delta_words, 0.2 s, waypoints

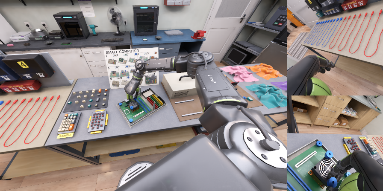R -63 493 414, 2 100 0, -66 1 -75, 13, tips 16 29 124, 24 58 127, 7 56 125, -10 43 56, -22 42 51. L -566 354 -11, 1 100 0, 89 -1 -46, 96, tips 15 12 123, 21 -106 124, 4 -106 125, -13 -107 122, -28 -104 102. Base. Head -28 48. Camera 574, 0 74 67, 100 0 0

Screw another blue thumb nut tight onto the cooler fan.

R up 1 away 1 cw 21 tipleft 1 close 13t504518495i498488495m499491496r500500501l501499501 L right 0 B500500500
